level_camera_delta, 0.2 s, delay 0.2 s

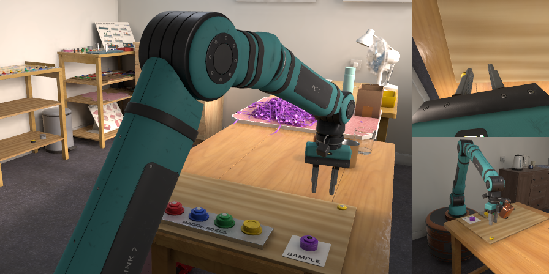R 323 430 989, -1 100 0, -97 -1 22, 34. Camera 508, 1 29 96, 100 -3 0

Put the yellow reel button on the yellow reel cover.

R564536523500500499500
